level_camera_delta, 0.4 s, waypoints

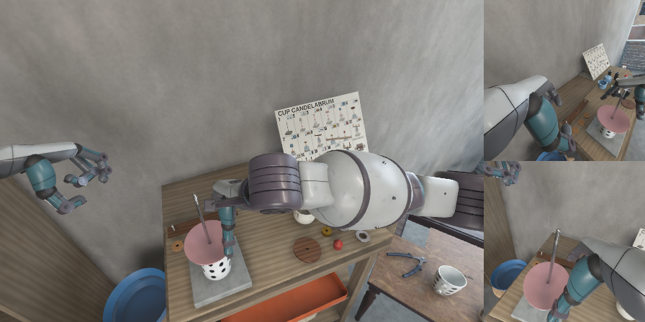R -95 440 340, -30 95 -8, -31 -2 95, 87, tips 21 -16 151, 22 128 153, 9 54 86. L -351 305 341, 41 91 -8, -20 1 -98, 29, tips 24 -24 133, 24 -92 135, 9 -54 93. Camera 652, -6 59 80, 100 10 0

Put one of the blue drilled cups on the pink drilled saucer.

R501494500500500500499t500501500i500501500m500500507 L500501500500500500501t500500500i500500500m500500500
